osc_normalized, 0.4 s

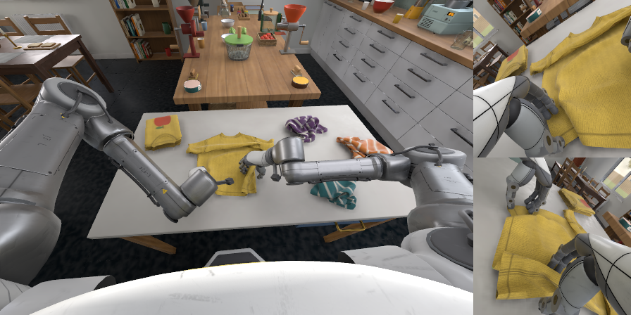R 474 -102 828, 0 0 -100, 57 82 0, 49, tips 13 18 134, 25 83 135, 7 84 136, -11 84 131. L 434 95 824, -1 1 -100, -94 -33 1, 38, tips 14 -24 134, 25 -78 135, 7 -78 136, -11 -78 131. Base. Camera 129 -7 1413, 60 -5 -80, -9 -100 0

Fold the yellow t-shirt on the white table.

[0.002, -0.001, -0.028, 0.000, 0.000, 0.000, 0.12, -0.003, 0.021, -0.003, 0.000, 0.000, 0.000, 0.000, -0.010, -0.003, 0.000, -0.017, 0.000, -0.001, 0.000, -0.021, 0.000, 0.000, 0.000, 0.28, 0.000, 0.000, 0.000, 0.000, 0.000, 0.000, 0.000, 0.000, 0.000, 0.000, 0.000, 0.000, 0.000, 0.000, 0.000]
